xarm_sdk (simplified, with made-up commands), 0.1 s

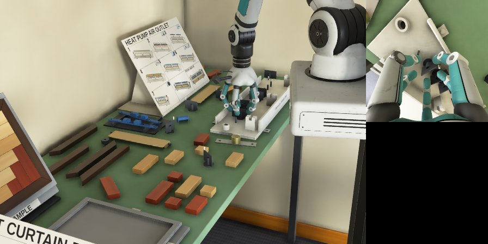R 319 -368 52, 0 0 -100, -26 -97 0, 49, tips 0 -33 147, 31 -10 146, 19 26 147, -19 26 146, -30 -10 147. Base. Camera 191 1220 688, 19 -90 -40, -98 -19 -3
arm.set_servo_cartesian([318.5, -367.5, 52.3, 180.0, 0.3, -15.1])
arm.set_gripper_position(265)
arm.move_thumb(0.0, -33.4, 146.8)
arm.move_index(31.0, -10.3, 146.2)
arm.move_middle(18.9, 26.3, 146.5)
arm.move_ring(-18.9, 25.9, 146.4)
arm.move_little(-30.5, -9.8, 146.5)
base.move(0.0, 0.0, 0.0)

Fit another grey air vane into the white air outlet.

arm.set_servo_cartesian([319.2, -365.7, 72.6, 180.0, 0.3, -15.1])
arm.set_gripper_position(289)
arm.move_thumb(0.0, -34.6, 146.8)
arm.move_index(33.5, -11.1, 146.3)
arm.move_middle(20.2, 28.2, 146.6)
arm.move_ring(-20.5, 27.9, 146.5)
arm.move_little(-33.1, -10.5, 146.6)
